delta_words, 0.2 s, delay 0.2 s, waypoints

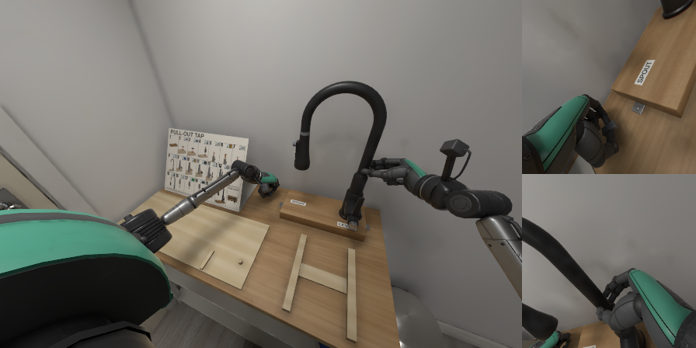R 298 306 417, -68 40 61, 67 -1 75, 18, tips 22 29 124, 23 63 125, 6 61 124, -10 41 61, -22 40 55. L 9 523 565, -1 99 11, -80 6 -60, 4, tips 18 -33 107, 18 -58 108, 7 -45 63, -10 -42 56, -22 -42 51. Base. Head 32 31. Camera 1338, -3 59 81, 100 5 0

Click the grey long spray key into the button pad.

R left 4 down 1 away 4 close 15t504518494i499492497m500495498r500500501l500500500 L right 14 up 60 near 17 tipnear 9 ccw 7 tipright 15 close 4t500490495i502511494m500500500r500499499l500500500 B500500500
